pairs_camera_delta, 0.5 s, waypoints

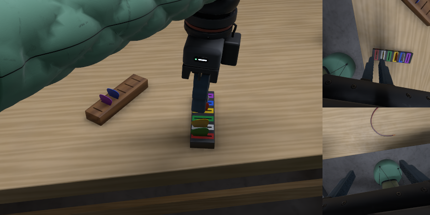R 382 -113 512, 3 78 63, 98 -15 13, 110. L 59 -12 605, -3 77 63, 21 -61 76, 13. Camera 463, -3 -78 -63

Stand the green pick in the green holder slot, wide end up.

R: position x=+0 y=+0 z=+0 rotation rx=+0.0 ry=+0.0 rz=+0.0 | L: position x=+3 y=+26 z=+24 rotation rx=+0.1 ry=-5.4 rz=-4.0
